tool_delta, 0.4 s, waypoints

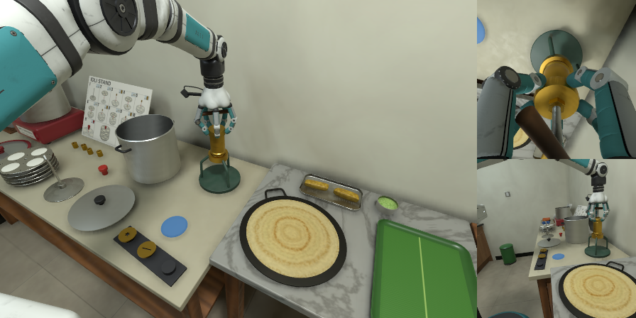R -75 393 709, 0 100 0, 91 0 42, 54, tips 0 -35 147, 33 -11 146, 21 28 147, -20 29 147, -33 -11 146. Base. Camera 1383, 0 59 81, 100 0 0

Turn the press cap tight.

R500499498500500600485t500510497i487505495m489489494r508488495l514503495
